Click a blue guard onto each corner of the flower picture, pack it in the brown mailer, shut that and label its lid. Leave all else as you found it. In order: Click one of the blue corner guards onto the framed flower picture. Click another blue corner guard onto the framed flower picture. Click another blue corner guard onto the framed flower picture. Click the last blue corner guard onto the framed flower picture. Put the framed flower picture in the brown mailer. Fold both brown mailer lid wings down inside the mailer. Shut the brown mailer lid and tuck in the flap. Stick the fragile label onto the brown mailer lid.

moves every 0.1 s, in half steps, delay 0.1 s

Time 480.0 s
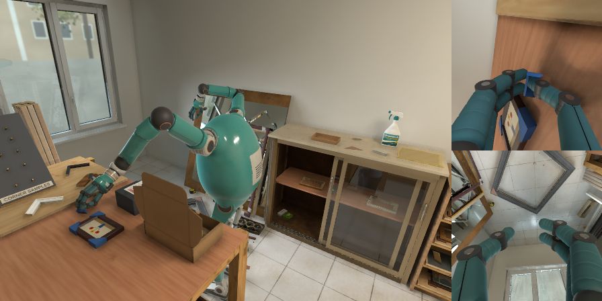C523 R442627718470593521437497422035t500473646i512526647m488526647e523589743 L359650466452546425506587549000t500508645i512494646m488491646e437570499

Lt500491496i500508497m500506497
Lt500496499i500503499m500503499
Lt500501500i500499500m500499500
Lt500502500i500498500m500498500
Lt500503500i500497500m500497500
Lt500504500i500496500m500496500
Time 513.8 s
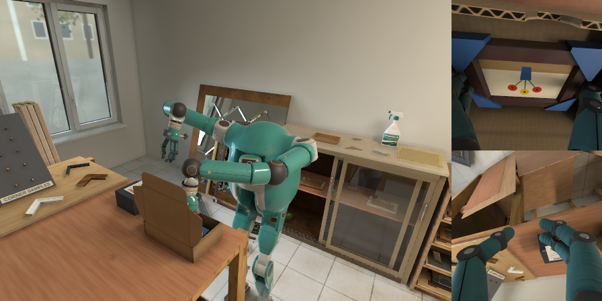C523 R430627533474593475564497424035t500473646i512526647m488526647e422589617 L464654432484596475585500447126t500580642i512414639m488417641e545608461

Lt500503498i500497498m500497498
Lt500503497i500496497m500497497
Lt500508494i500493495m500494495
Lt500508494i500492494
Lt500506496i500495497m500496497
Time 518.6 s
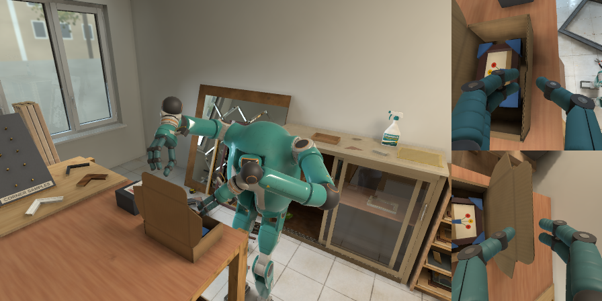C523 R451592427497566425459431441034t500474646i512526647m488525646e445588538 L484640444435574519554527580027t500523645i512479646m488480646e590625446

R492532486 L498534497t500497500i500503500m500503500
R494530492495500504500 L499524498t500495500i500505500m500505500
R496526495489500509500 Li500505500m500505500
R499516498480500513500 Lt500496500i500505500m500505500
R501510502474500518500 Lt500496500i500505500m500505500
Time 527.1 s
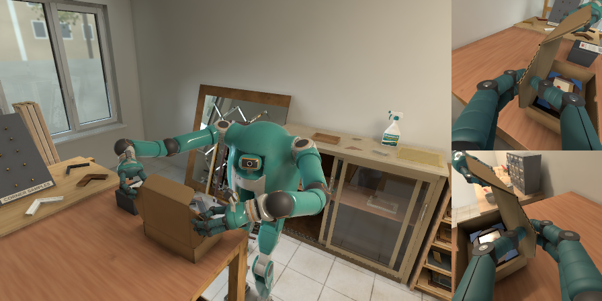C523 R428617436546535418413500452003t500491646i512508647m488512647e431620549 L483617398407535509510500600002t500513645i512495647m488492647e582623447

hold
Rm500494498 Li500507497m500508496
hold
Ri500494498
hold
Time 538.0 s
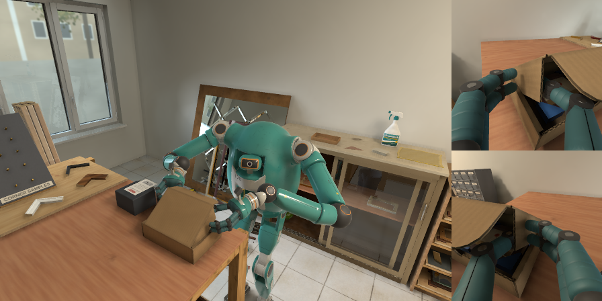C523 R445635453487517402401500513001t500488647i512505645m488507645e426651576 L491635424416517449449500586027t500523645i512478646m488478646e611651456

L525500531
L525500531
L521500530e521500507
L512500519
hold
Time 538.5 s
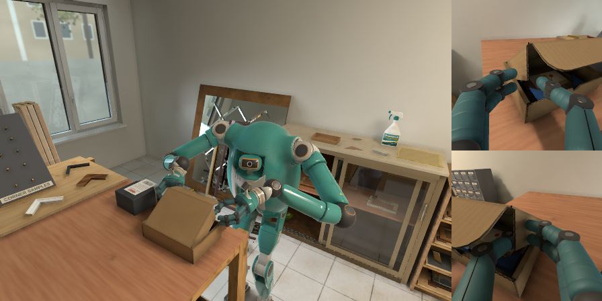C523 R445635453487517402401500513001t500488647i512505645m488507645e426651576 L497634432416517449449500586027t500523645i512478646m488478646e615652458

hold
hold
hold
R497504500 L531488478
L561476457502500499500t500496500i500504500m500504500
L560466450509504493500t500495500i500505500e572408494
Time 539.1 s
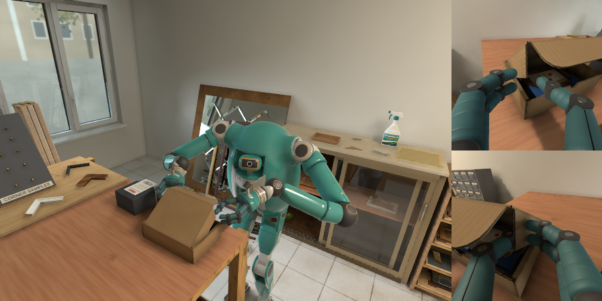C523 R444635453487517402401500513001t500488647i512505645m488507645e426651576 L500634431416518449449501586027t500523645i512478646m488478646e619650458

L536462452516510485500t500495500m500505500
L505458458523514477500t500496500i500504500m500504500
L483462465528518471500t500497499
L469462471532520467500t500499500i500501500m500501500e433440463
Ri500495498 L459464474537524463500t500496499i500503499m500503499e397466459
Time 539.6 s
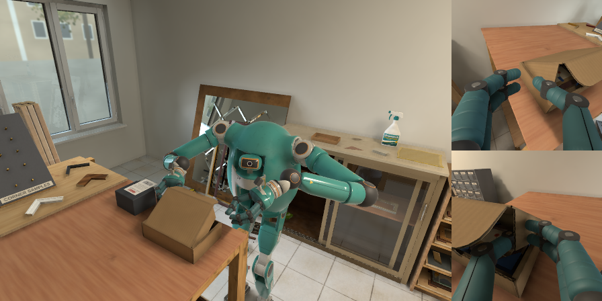C523 R444635453487517402401500513001t500488647i512505645m488507645e426651576 L506623418416541464457493590015t500516645i512484646m488484646e622620451

Re496492501 L439472484536526464500t500499500i500501500m500501500
R497504500501500502500 L415480495525520473500t500496499i500503499m500503499
L395496506518512481500t500501501i500500501m500500501
R500504500 L389512511515508483500
L387514512513508485500
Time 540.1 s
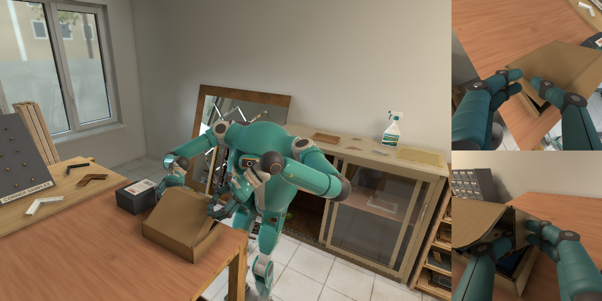C523 R444635453487517402401499513001t500488647i512505644m488507645e426650576 L489618416426566490470479593011t500514645i512486646m488486646e594614446

L387518512512508486500
L407522517510506490500t500501500
L445528523505502493500
L477532523
L494534522
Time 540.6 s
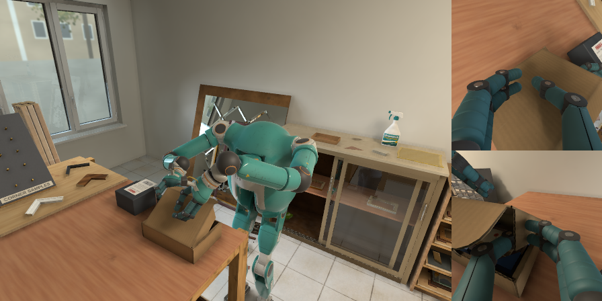C523 R444635453487517402401499513001t500488647i512505644m488507645e426650576 L464624422433575503473473592014t500516646i512485647m488485647e564609451

L499530521
L500516510
hold
hold
hold
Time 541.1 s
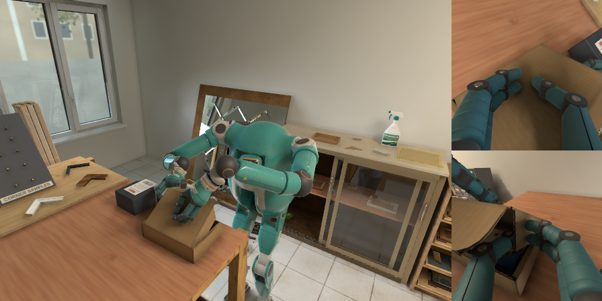C523 R444635453487517402401499514001t500488646i512505644m488507645e426650576 L463628425433574501473474593014t500516646i512485647m488484647e566613450

Rt500504499i500498499 L500510503
Rt500501500i500499500 Lm500502500
R500500497t500499500i500501500m500502500
R500500497t500497499i500503500m500503500 Lm500502499
Rt500496499i500504500m500505500
Rt500492499i500509501m500508501 Lm500503499
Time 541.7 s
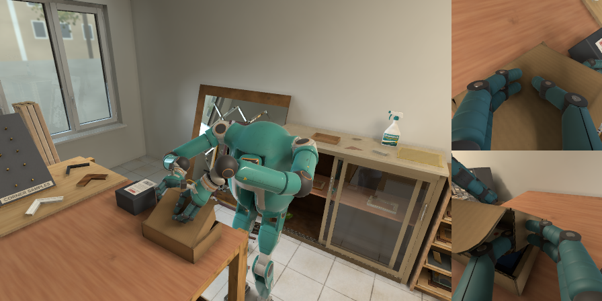C523 R444636453487518403401499514003t500487647i512506644m488508645e426650576 L463629425433574501473474593014t500516646i512485647m488484647e566613450

R500498500t500491500i500515502m500510501
Ri500511502m500509501 Lm500502500
Rt500497500m500506501
hold
Rm500502501 Lm500501501
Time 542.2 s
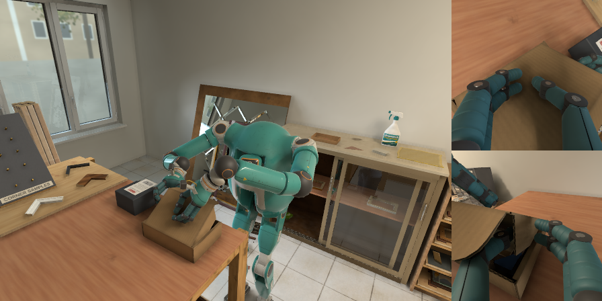C523 R444635453487518402401499513025t500477646i512520646m488519646e426650576 L463629426433574502473474593014t500516646i512485647m488486646e566613450

R502500499
Lm500500501
R503500498
R507502509502498499500
R519500531506496498500
R527498547510496500500t500493500i500508501m500507500
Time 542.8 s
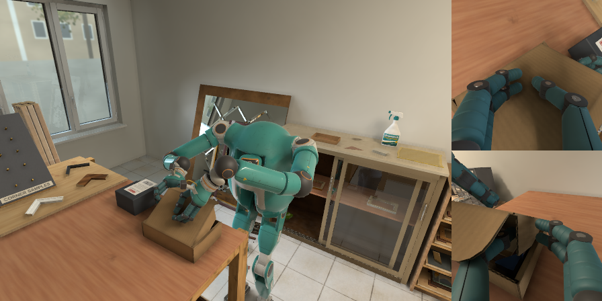C523 R446635453487518402401499513026t500478646i512520646m488521647e426650576 L463629426433574502473473592013t500516646i512485647m488486646e566613450

R531496552512494503500t500485500i500516501m500516500 Lm500499501
R527484550519488518500t500481500i500520501m500519500e470438526
R520464548531478547500i500515500e457380516 Lm500499501
R517450540540472568500t500492499e463350501
R516448530542472573500e481356482 Lm500499500
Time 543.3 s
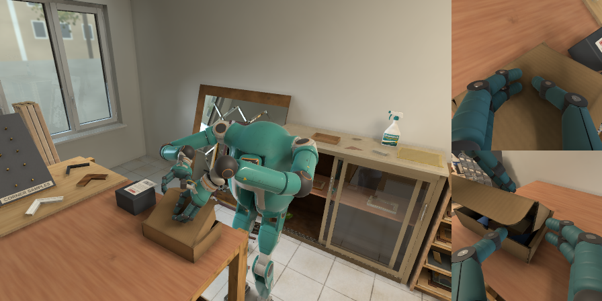C523 R453631467493532406402482501059t500461646i512537647m488537647e419636582 L463629426433574502473473593014t500516646i512485647m488486647e566613450

R525440513536474576500e500376454 Lm500498500
R541440488531478578500m500501500e519398421
R557436466522480580500e538410396
R561434452516482579500e553412392
R558446447514484573500e559426403
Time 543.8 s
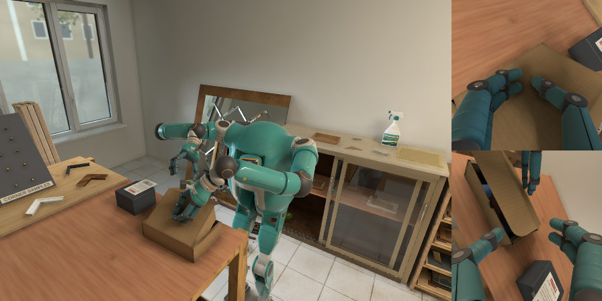C523 R464614466479551417446423466065t500458645i512541647m488540647e424600562 L463629426433574502473473592014t500516646i512485647m488485646e566614450

R551458445507488563500e558444419 L502504499502500499500
R538480445497492548500e549472439 Lm500498501
R521506446485496527500e528508458
R509516457481498512500e513522475
R503516478 Lm500498501
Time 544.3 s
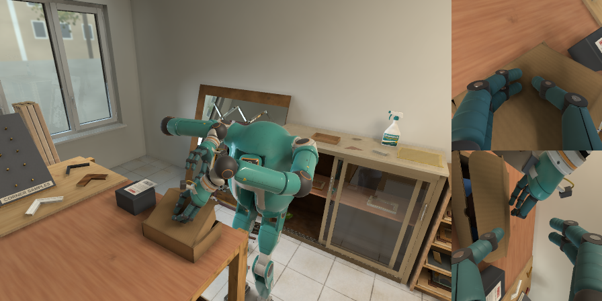C523 R473607453464539415486408464066t500458645i512541647m488541647e434593548 L463629426433574502473473592014t500516646i512485647m488485646e566613450

hold
hold
hold
R503532508496496501500 L500504500500498500500m500497501
R507562512494494502500 L500504500500494500500
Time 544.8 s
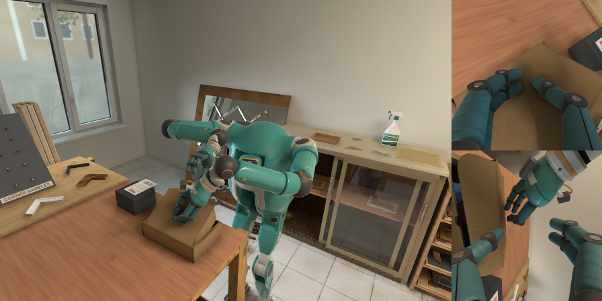C523 R474610450464534413488406468066t500458645i512541647m488541647e435595546 L463629426433574502473473592014t500516646i512485647m488485646e566613450

R503564508492496503500 L501506502
R500544500492498503500 L502506503
R496534495492500503500 L503504500
R494528492492500503500e497518500 L502504499
R491522489493500501500t500498501 L500502500
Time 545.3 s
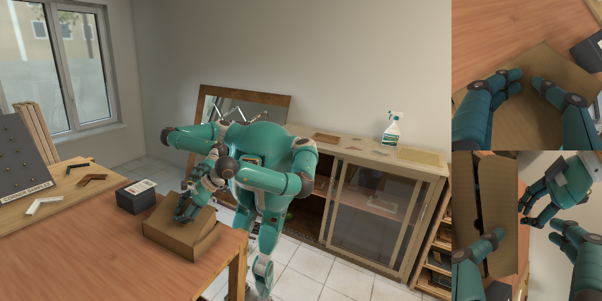C523 R474623451465526410492403475064t500459645i512541647m488541647e432606547 L463630426433575500470473592015t500516646i512485647m488483647e567614450

R491518489494500502500
R491516489492500503500t500498501 L500502503m500501500
R491514489492500503500t500497501 L501504502m500502500
R493510491492500503500 L501506502
R495508491494500502500t500498500 L501506504m500503500
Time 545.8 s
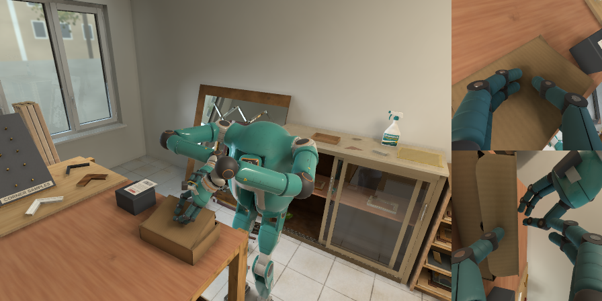C523 R472626449465521409494402480066t500458646i512541647m488541647e432610547 L463630427433574500470473592015t500516646i512485647m488483647e567615449

R496510495496500501500 L502508506m500503499
R500510500 L502512506
R502512503 L502516506m500503499
R505512506t500501500 L503516508m500503499e510504497
R503508508t500502500 L505518509
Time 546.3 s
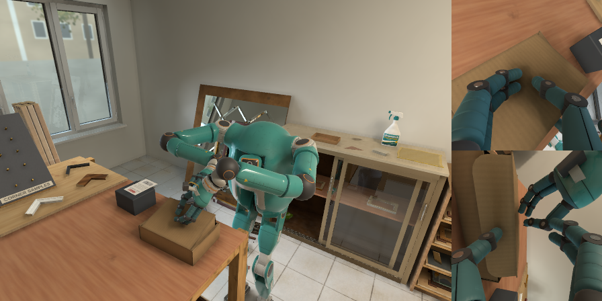C523 R473629450465519408494402482068t500455646i512541647m488541647e432613547 L464632428433574500471473592014t500516646i512485647m488484647e569616449

R505504506t500503500 L505518509m500503499
R502502503
Lm500501500
hold
Lm500499501
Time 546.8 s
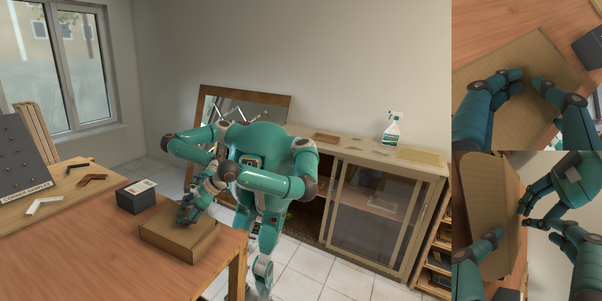C523 R474630451465518408494402483065t500458646i512541647m488541647e432614547 L465634429433574500471473592013t500516646i512485647m488487646e570617449

hold
hold
R509502518497496500500 Lm500498501
R520500535496494501500e491498512 L498502501
R524494540500496500500 L497498500
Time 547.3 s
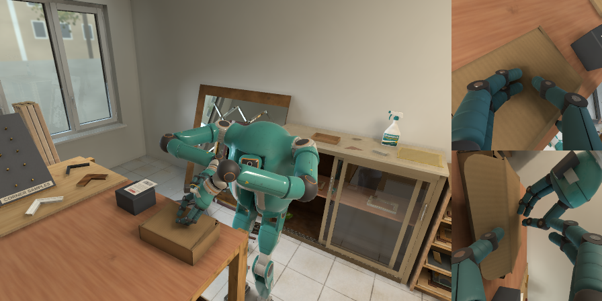C523 R475631453467517407495401484065t500458646i512541647m488541647e431614547 L465634429433574500471473592013t500516646i512485647m488487646e570617449

R522482534 L496492498m500497501
R514472522506500498500 L495486494
R509460511509500498500 L495482491499498498500m500499500
R504454502510500497500 L495480491m500499500
R500452497510500497500e502456503 L494480489t500502500i500498500m500497500
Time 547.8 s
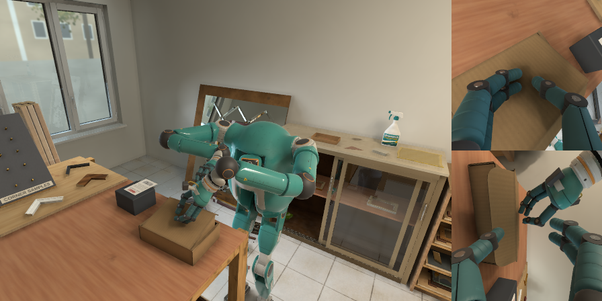C523 R479623460468521408494402480065t500458646i512541647m488541647e431610548 L464631428434575500470474592014t500516646i512485647m488485647e569615449

R495454491508500497500e502456503 L492482486499500498500m500498500
R493456488508500497500 L492482483t500503500i500496500m500497500
R489464483510500497500 L494490482500500497500t500504500i500496500m500497500
R488466479509500498500 L495486484m500497500
R490478480506500498500 L497492487t500505500i500495500m500495500
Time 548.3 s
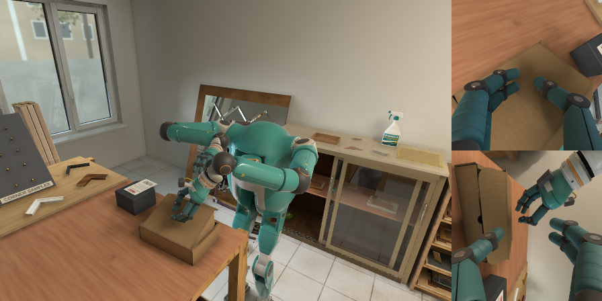C523 R477612457469530410491405471065t500458646i512541647m488541647e431599549 L462626424435576500469474592021t500520646i512481647m488482647e564610451

R492488483503500498500 L499498488
R495496491502500499500
hold
R500500500
hold
hold
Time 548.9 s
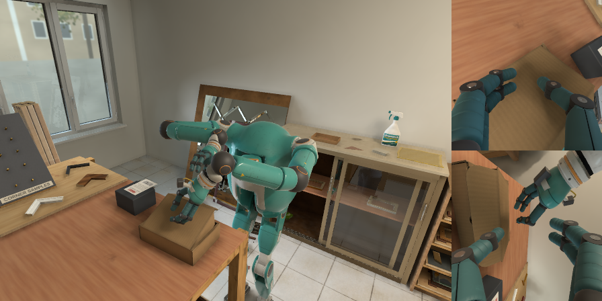C523 R476610454469533411490405469065t500458646i512541647m488541647e432597548 L462626422435576499469474592030t500524646i512477647m488477647e562609451

hold
R500502500
R502502499
R502502499
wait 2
R501508504 L498504494497498502500t500504500i500496500m500496500
R503516510498500501500 L497508490494498502500
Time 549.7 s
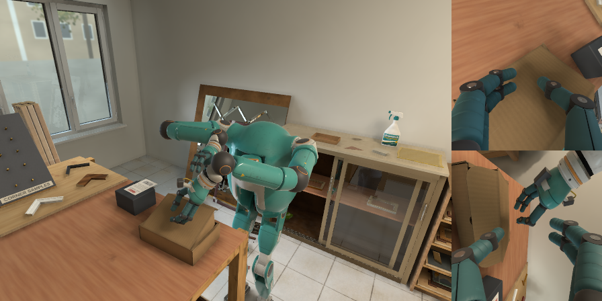C523 R476610454469532411490405469065t500458646i512541647m488541647e432597548 L462626422435576499469474592030t500524646i512477647m488477647e562609451

R504520512496500501500 L496512488492500503500t500507500i500493500m500493500
R503518510494500502500 L496510488494500505500t500503500i500497500m500497500
R505520509496500501500 L497512487494500505500t500507500i500492500m500492500
R505520509496500501500 L497510487494500505500t500503500i500497500m500497500
R502520506 L497512490492500503500t500509500i500491500m500491500
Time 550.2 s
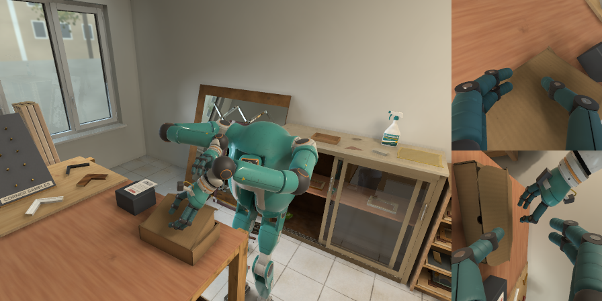C523 R477615456469529410491404472065t500458646i512541647m488541647e431601549 L461628419432573494469479593042t500530646i512471647m488471647e564612451

R501520504497500502500 L495512491492500503500t500503500i500497500m500497500
R501520502e500508500 L497514492495500504500t500509500i500491500m500491500
R500518500497500500500e498506501 L498516494t500503500i500497500m500497500
R500518500496500501500 L499516496t500507500i500493500m500493500
R498520501 L498518497
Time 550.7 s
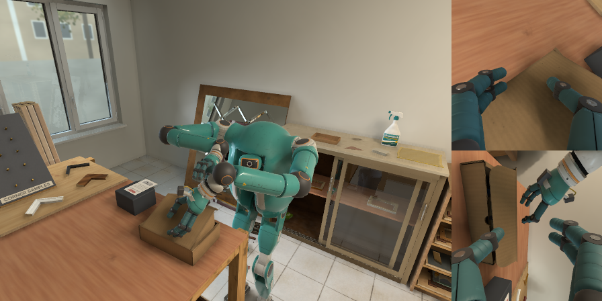C523 R478619457468526409492403475065t500458646i512541647m488541647e431604549 L460632416430571491470482594060t500539646i512462647m488462647e565614450

R500510500
hold
hold
R500502500
L500502500
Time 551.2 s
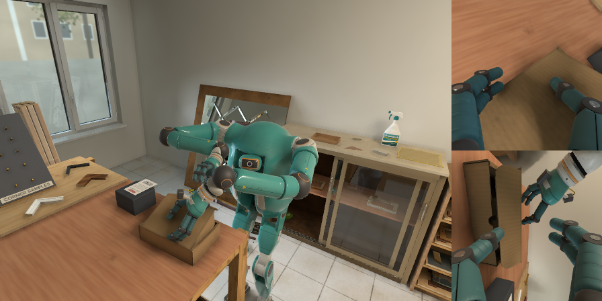C523 R478622457468525409493403476065t500458646i512541647m488541647e431606548 L460634416430571491470482594069t500544646i512458647m488458647e565616450

R499504498502500499500 L497506500503500498500
R498506497 L497508500506500495500
R498506497504500499500 L497506500508500497500
R498506494504500499500 L499506498506500498500
R498502494 L499506498505500496500
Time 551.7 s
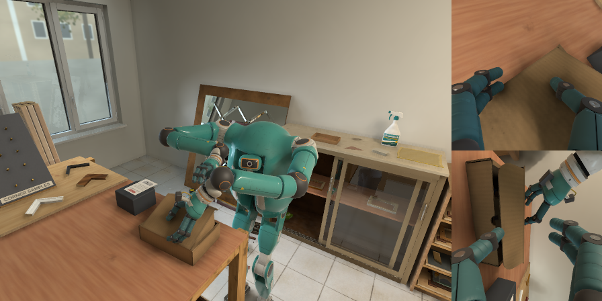C523 R477623457468527409492404474065t500458646i512541647m488541647e431607548 L459635416432573494469479593069t500544646i512458647m488458647e563615451

R498504497502500499500 L500506500m500499500
L500506500
R499500498
Lm500499500
hold
Lm500498500
hold
R500498500
R500496500 Lm500498500
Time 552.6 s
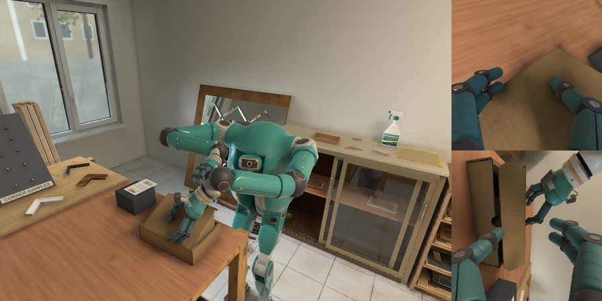C523 R477624456468528409491404473065t500458646i512541647m488541647e431607548 L459636416433574495469478593069t500544646i512458647m488458646e561615452

Li500499499
hold
Lm500498500
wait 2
R499500496 L502506499
R497502492 L502508499m500497501
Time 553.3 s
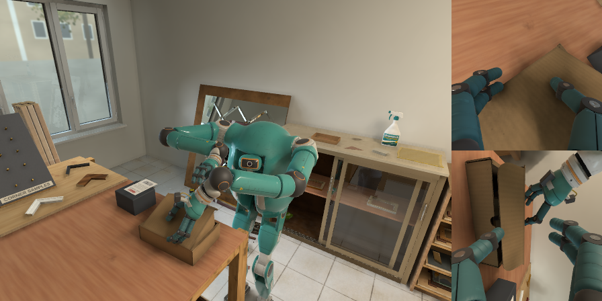C523 R477623456468528409491404473065t500458646i512541647m488541647e431606548 L459636416433574495469478593069t500544646i512457646m488457646e561615452

R495506491
R493510488
R492512486503500500500
R490512485504500499500
R488512481504500499500
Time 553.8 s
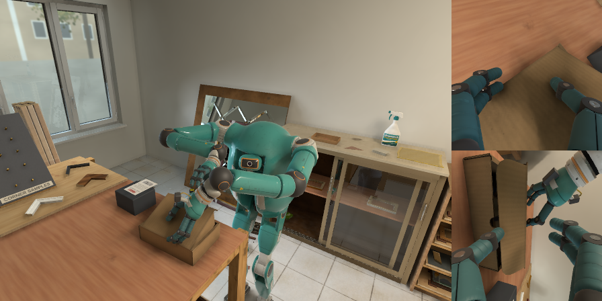C523 R475625453468529410491404472065t500458646i512541647m488541647e431608548 L459636416433574495469479593069t500544646i512457646m488457647e561615452

R487510480504500499500
R487508480504500499500
R490506480503500498500e503492498 L502508499
R490504480503500498500e503492498
R490502480504500499500
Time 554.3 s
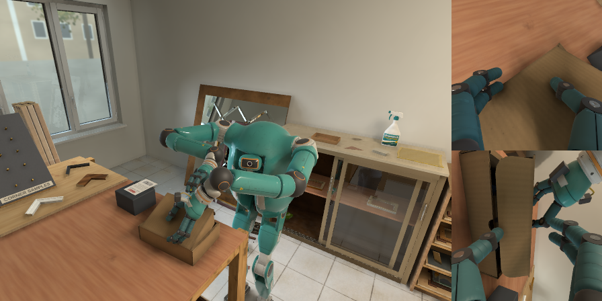C523 R472628449469533411489406468066t500457646i512541647m488541647e431608547 L459636416433574495469479593070t500544646i512457646m488457647e561615452

R488502481504500499500
R490500485 Lt500501499m500498500
R493500491500500500500t500502500
R496500495t500503500
Lt500501500
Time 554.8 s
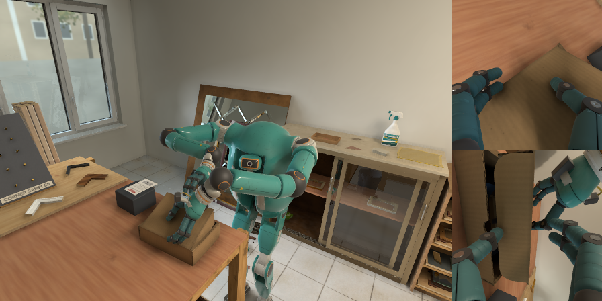C523 R471628446470536412488407465067t500456646i512541647m488541647e432607547 L459636416433574495469478593070t500544645i512457646m488457647e561615452

hold
R496498495t500503500
R495498494494500502500 L502510499
R494500492491500505500t500504500
R493502491491500505500 L502512499
R494502492490500503500 L503514500498500501500
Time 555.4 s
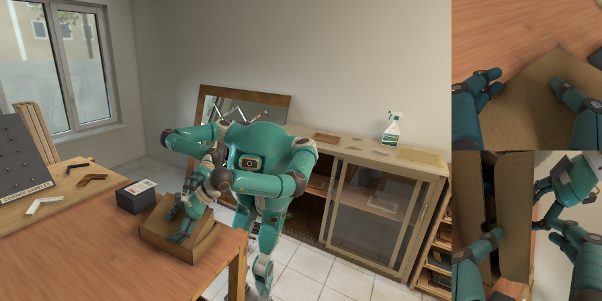C523 R470629444469532411490405469066t500457646i512541647m488541647e432609547 L459636416432574495469478593070t500544645i512457646m488457647e561615452

R498502497488500504500 L502516503492500503500t500501501
R501504502488500504500 L502518503490500503500m500499500
R501502504490500503500 L502520503490500503500
R501502504491500505500t500505500 L502520503488500504500
R501498504492500503500t500505499 L504522505487502506500
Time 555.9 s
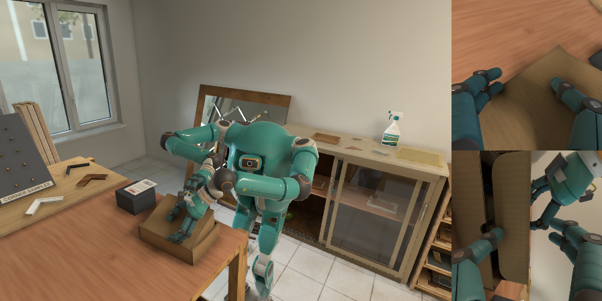C523 R470630445468524408493403477067t500457646i512541647m488541647e431613548 L459636416428568489470483594070t500544646i512457646m488457647e567618450

R501498504494500502500 L504524505485502504500
R501496504t500506499 L504526505486500501500e523512494
R501494504 L502528506486500501500m500501500e523512494
R501494504t500509500 L502528506486502501500
L502530506487502500500
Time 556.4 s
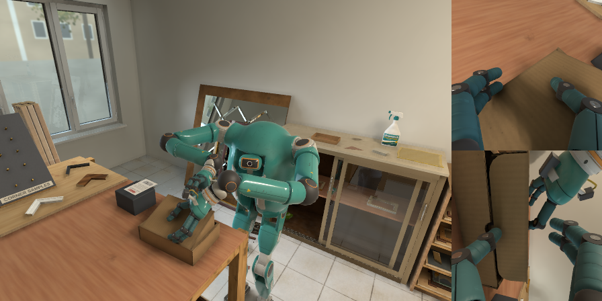C523 R471630447468522408493403479069t500454645i512541647m488541647e431614548 L460635417423562482470490595070t500544646i512457646m488456647e572620449

R499492498t500511500
hold
Rt500512500 Lt500503500
R498490497t500513499
R498492497t500514499e502490499
R501494494 Lt500504500
R502496493t500514499
